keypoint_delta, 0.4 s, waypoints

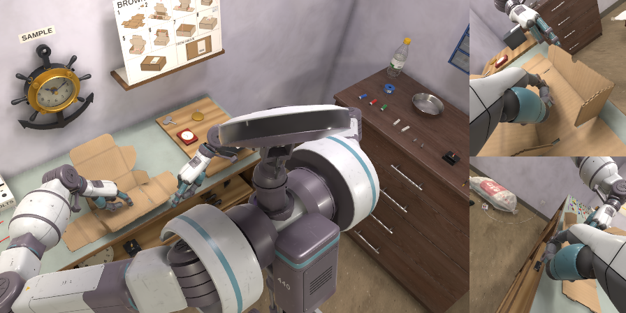R -31 1352 1022, -11 99 -11, -74 -16 -65, 0, tips 45 95 117, 40 136 150, 7 50 80. L -309 1356 931, 2 100 1, -82 2 -58, 0, tips 45 -96 117, 40 -137 150, 8 -50 80. Base. Camera 1367, 8 74 67, 99 -11 0

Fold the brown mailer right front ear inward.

R466496528482496482482492483t500500499m500500501 L505516503484499490483502490t500500500i495514505m500500500 B500500501
